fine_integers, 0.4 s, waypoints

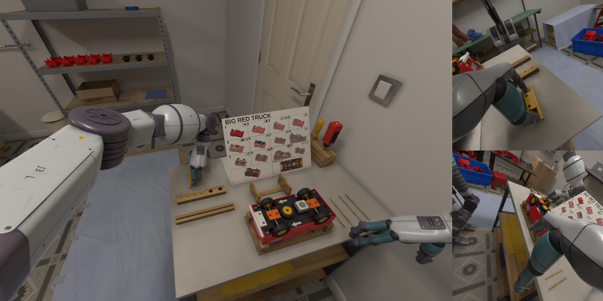R 406 -452 117, 0 0 -100, 34 94 0, 119, tips 18 -19 150, 31 140 150, 6 144 153. L 753 161 21, -4 20 -98, 99 14 -1, 41, tips 22 -16 153, 21 -100 155, 9 -54 93. Base. Camera 194 2 664, 76 2 -66, 2 -100 0
40629,-45191,11733,-5401,-30941,33,11900,1770,-1903,14952,3140,13966,14954,587,14350,15321,75292,16099,2104,-19564,-22393,-1874,4132,2152,-1561,15341,2121,-10041,15508,855,-5426,9291,0,0,0

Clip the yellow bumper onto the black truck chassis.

40613,-45186,11777,-5401,-30943,32,11900,1776,-1886,15004,3144,14141,14926,585,14348,15325,75236,16074,1659,-19558,-22377,-1841,4151,2164,-1620,15339,2119,-10060,15508,857,-5427,9303,13,-4,0
